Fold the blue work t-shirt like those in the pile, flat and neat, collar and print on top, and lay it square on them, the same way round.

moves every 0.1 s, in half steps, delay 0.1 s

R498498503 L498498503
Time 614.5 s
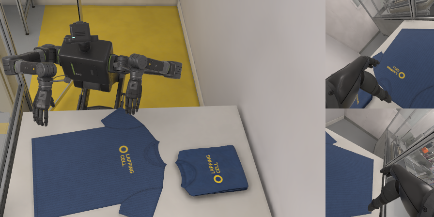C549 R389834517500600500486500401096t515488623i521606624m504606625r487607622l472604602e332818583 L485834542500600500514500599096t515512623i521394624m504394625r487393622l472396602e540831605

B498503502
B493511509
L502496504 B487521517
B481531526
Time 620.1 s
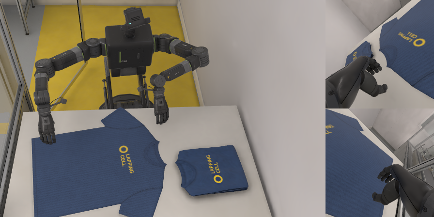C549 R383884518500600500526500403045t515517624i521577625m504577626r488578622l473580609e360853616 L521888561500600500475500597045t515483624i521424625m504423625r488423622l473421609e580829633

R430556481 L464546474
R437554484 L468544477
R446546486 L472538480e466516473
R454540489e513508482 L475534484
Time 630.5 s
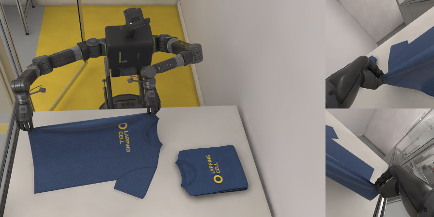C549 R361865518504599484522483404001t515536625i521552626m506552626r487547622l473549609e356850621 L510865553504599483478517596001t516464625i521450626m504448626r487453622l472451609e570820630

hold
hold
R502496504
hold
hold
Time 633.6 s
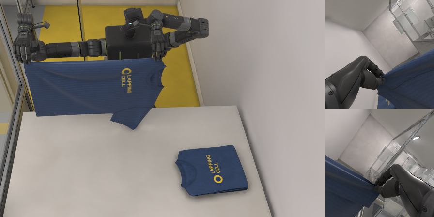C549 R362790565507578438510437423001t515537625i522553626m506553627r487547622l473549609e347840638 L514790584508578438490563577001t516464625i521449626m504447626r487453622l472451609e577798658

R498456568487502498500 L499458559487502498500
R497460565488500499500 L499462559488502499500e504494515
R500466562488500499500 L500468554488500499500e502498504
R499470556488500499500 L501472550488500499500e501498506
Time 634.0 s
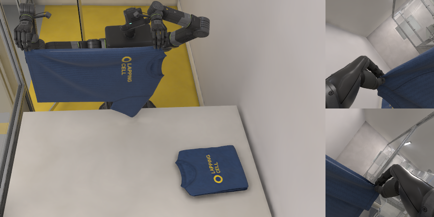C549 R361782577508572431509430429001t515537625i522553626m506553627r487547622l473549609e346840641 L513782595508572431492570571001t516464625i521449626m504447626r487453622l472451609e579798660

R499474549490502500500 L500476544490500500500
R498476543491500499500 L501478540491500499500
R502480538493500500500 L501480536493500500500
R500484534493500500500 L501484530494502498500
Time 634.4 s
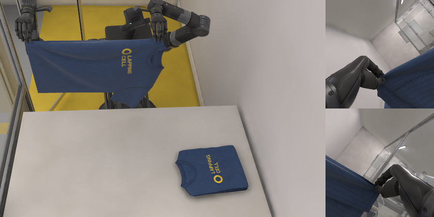C549 R360777587508567426508425434001t515537625i522553626m506553627r487547622l473549609e346839643 L513777604509567426492575566001t516464625i521449626m504447626r487453622l472451609e579797662

R500488527 L501488526496502499500
R500490520 L502492518497500500500
R502492511498500499500 L502494511
hold
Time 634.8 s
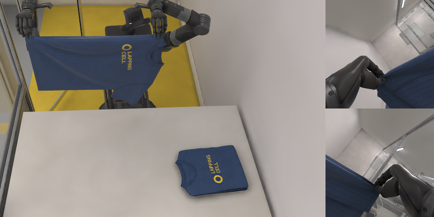C549 R360775592508565424508424436000t515537625i522553626m506553627r487547622l473549609e346839643 L513775608508564424493576564001t516464625i521449626m504447626r487453622l472451609e579796665

hold
hold
hold
hold
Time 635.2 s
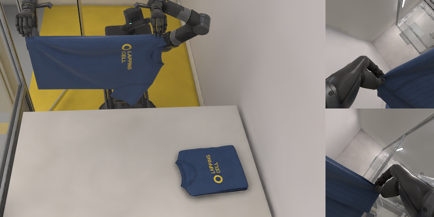C549 R360775592509564424507423436000t515537625i522553626m506553627r487547622l473549609e346839643 L513775608508565424492576564001t516464625i521449626m504447626r487453622l472451609e579796665

R503498500 L506500499
hold
hold
R503498500 L503498500
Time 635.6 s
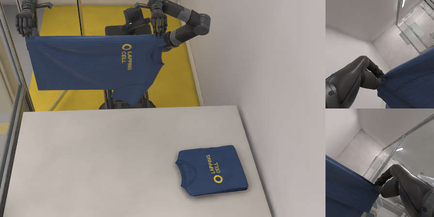C549 R360775592509564424507423436000t515537625i522553626m506553627r487547622l473549609e346839643 L513775608508565424493576564001t516464625i521449626m504447626r487453622l472451609e579796665

hold
hold
hold
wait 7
R503498507 L504500505
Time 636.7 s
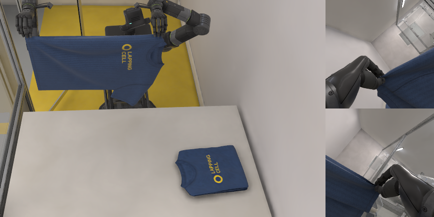C549 R360775591509564424507423436000t515537625i522553626m506553627r487547622l473549609e346839643 L513775608508565424493576564001t516464625i521449626m504447626r487453622l472451609e579796665

R501498513500502503500 L502500511498502499500
R499496519 L502500518
R501496523502500501500e497498510 L501498526501500498500
R499500529e496498512 L501500530503500500500
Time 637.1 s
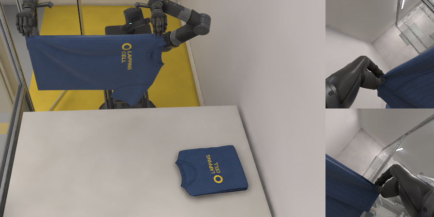C549 R360775594507564424507424436000t515537625i522553626m506553627r487547622l473549609e346839644 L513775610508564424493577564001t516464625i521449626m504447626r487453622l472451609e580796665

R498502533503500500500 L498502533504500501500
R497504535503500500500 L499504536
R500504534504500501500 L500506534504500501500
R501506530506500502500 L501508530504500501500e498492516
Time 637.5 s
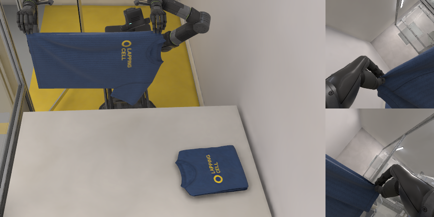C549 R359776600508566425507425435001t515537625i522553626m506553627r487547622l473549609e345838645 L512776617508566425493575565001t516464625i521449626m504447626r487453622l472451609e579795668

R501506523506500502500 L501510523507500500500
R502510514507500500500 L501512516507500500500
R501514506507500500500 L503514507507500500500
R503524500509500501500 L503524500507500500500
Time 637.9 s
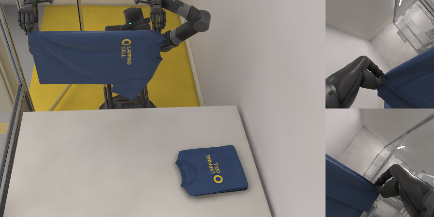C549 R359778605508569428508428431001t515537625i522553626m506553627r487547622l473549609e345838646 L512778621508569428493572569001t516464625i521449626m504447626r487453622l472451609e579794670

R502534497509500501500 L504534498509500501500
R504544495512500501500 L504546495510500503500
R502550497512500501500 L504552495513500502500
R504554495512500501500 L504554495513500502500
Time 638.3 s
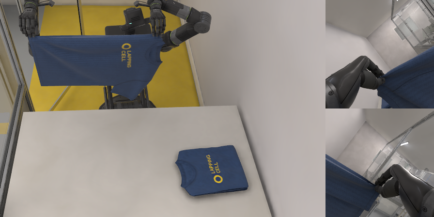C549 R359786604507574433508433427001t515537625i522553626m506553627r487547622l473549609e344842648 L512786621507573432492568573001t516464625i521449626m504447626r487453622l472451609e580795668

R502552494510500503500 L505554494512500501500
R501548491510500503500 L504550491510500500500e509510494
R504544488509500501500 L504544488510500500500
R505538479507500500500 L505538479509500501500
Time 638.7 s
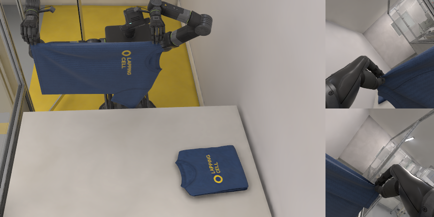C549 R358797603506579438509438422001t515537625i522553626m506553627r487547622l473549609e341849652 L512797620507578438492562578001t516464625i521449626m504447626r487453622l472451609e582798666

R505536469507500500500 L508538469507500500500
R507532456507500500500 L509536457506500502500
R509532447507500500500 L509534447506500502500
R508532441507500500500 L509532440507500500500
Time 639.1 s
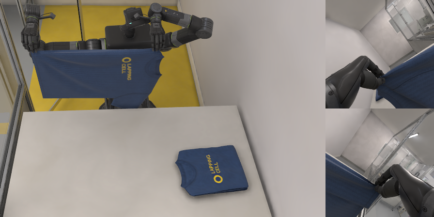C549 R359805596506582442509442419001t515537625i522552626m506553627r487547622l473549609e340854656 L513805613506581442492558581001t516464625i521449626m504447626r487453622l472451609e584801663

R507532439506500502500 L510530438507500500500
R509530437504500501500 L510532438
R509530437504500501500 L510532438504500501500e505522476
R508530441 L511532441e502520480
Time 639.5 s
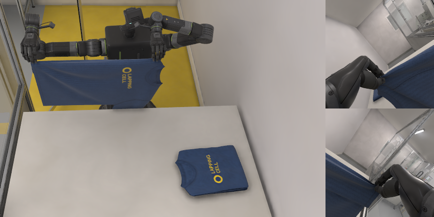C549 R361812584506584446509446416001t515537625i522552626m506553627r487547622l473549609e340855657 L514811601506584446492554583001t516464625i521449626m504447626r487453622l472451609e585806657

R508530444504500501500 L508530444503500502500
R507530446 L509530447503500502500
R509528447503500500500 L509530447503500500500
R509530447502500501500 L510530445503500500500
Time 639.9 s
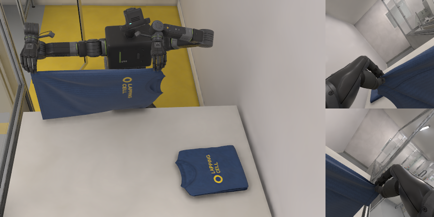C549 R362818572505586449509448415001t515537625i522552626m506553627r487547621l473549609e340855656 L515818589505586449491552585001t516464625i521449626m504447626r487453622l472451609e586811652

R509528447503500502500 L507530446503500500500
R507528446 L509530447503500502500
R507528446503500500500 L509530447e496516482
R507530446503502500500 L510530445503500500500
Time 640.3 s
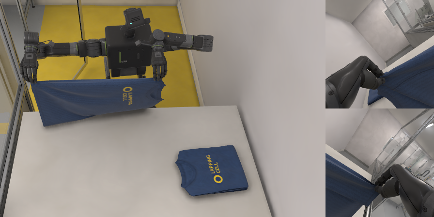C549 R363825561505587451510450414001t515537625i522552626m506553627r487547621l473549609e341854654 L516825578505587451491549586001t516464625i521449626m504447626r487453622l472451609e585815647

R507528446 L508530444
R508526449502500501500 L508528449502500501500
R507524453502500501500 L508524454
R505518462502500501500 L507518463500500500500
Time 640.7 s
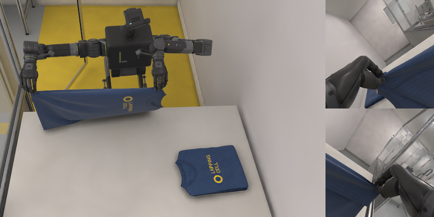C549 R364831550505588453510452413001t515537625i521552626m506553627r487547621l473549609e342852650 L518831567505588453491548587001t516464625i521449626m504447626r487453622l472451609e584819643

R505514469 L507514470
R504508478 L504510478500500500500
R503506485 L503506485
L503502492
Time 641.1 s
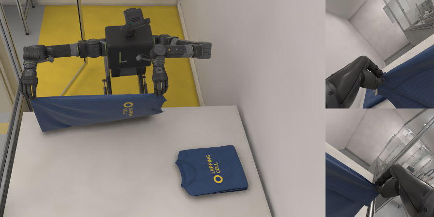C549 R365834544505588453510453412001t515537625i521552626m506553627r487547621l473549609e343852647 L518834561505588453491547588001t516464625i521449626m504447626r487453622l472451609e583822640

hold
hold
hold
hold
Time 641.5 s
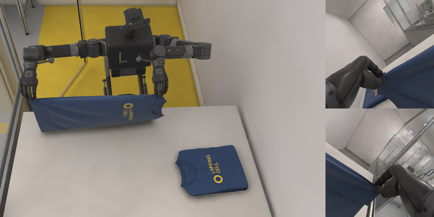C549 R365835543505588453510453412001t515537625i521552626m506553627r487547621l473549609e343851646 L518834560505588453491547588001t516464625i521449626m504447626r487453622l472451609e583822639

hold
L502496504
R501494506
hold
L502498504
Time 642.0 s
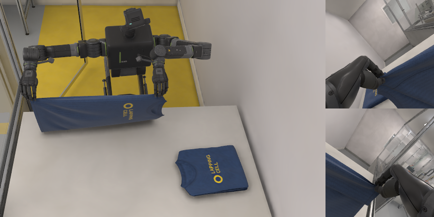C549 R365834543505588453510453412001t515537625i521552626m506553627r487547621l473549609e343851646 L518834560505588453491547588001t516464625i521449626m504447626r487453622l472451609e583822639

hold
hold
hold
hold
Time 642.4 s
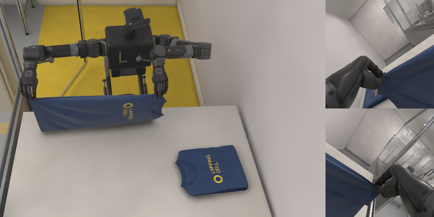C549 R365834544505588453510453412001t515537625i521552626m506553627r487547621l473549609e343852646 L518834560505588453491547588001t516464625i521449626m504447626r487453622l472451609e583822639

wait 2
B502500500
B510499500
R503498500 B524498500
B538496500
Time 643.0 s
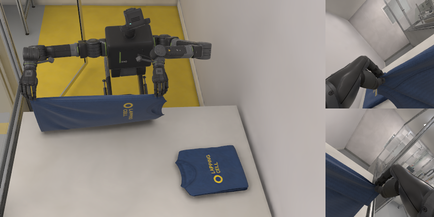C549 R365834543505588453510452413001t515537625i521552626m506553627r487547621l473549609e343851645 L518834559505588452491548587001t516464625i521449626m504447626r487453622l472451609e583822638

B546496500
B549496500
B545496500
B536496500
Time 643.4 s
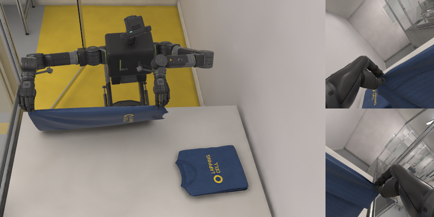C549 R367835522505588453510453412001t515537625i521552626m506553627r487547621l473549609e345851626 L521835539505588453491547588001t516464625i521449626m504448626r487453622l472451609e585823619

B524497500
hold
hold
hold
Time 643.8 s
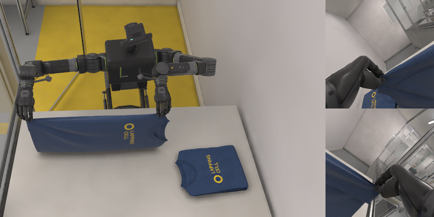C549 R368835511504588453510453412001t515537625i521552626m506553627r487547621l473549609e346852615 L522835527505588453491547588001t516464625i521449626m504447626r487453622l472451609e587822608

hold
hold
hold
hold
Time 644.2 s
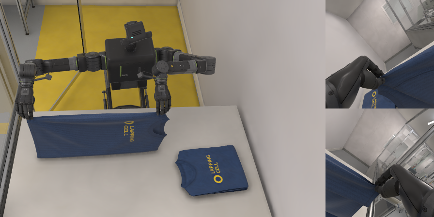C549 R368834512505588453510453412001t515537625i521552626m506553627r487547621l473549609e346851615 L522834529505588453491547588001t516464625i521449626m504447626r487453622l472451609e587822608

hold
hold
hold
hold
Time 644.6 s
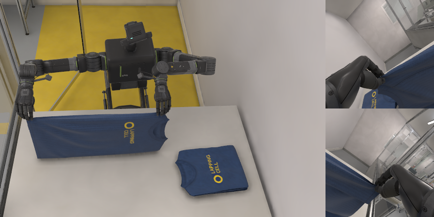C549 R368834512505588453510453412001t515537625i521552626m506553627r487547621l473549609e346851615 L522834529505588453491548588001t516464625i521449626m504447626r487453622l472451609e587822608

hold
hold
hold
hold
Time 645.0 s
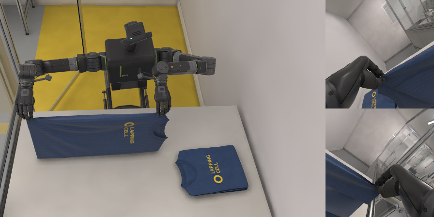C549 R368835512505588453510453412001t515537625i521552626m506553627r487547621l473549609e346851615 L522834528505588453491547588001t516464625i521449626m504447626r487453622l472451609e587822608

hold
hold
hold
hold
